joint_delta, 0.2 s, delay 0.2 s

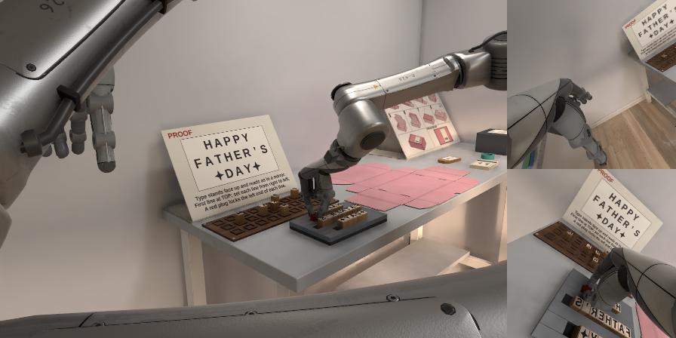R joints 93 59 -91 98 -117 62 -104, 680 -171 37, 4 0 -100, 99 -10 4, 1, tips 17 37 133, 17 61 135, 7 47 74, -11 44 65. L joints 61 71 -17 122 76 -106 54, 584 336 281, 0 0 -100, -100 0 0, 104, tips 9 10 133, 25 -112 135, 6 -113 135, -11 -113 131. Torso joints 555. Base. Camera 142 495 364, 72 -65 -25, -68 -73 -5

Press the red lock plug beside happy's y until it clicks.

R498498499498501499498499t500504499i501495499m500500499r500500499 L501499499498499500499500
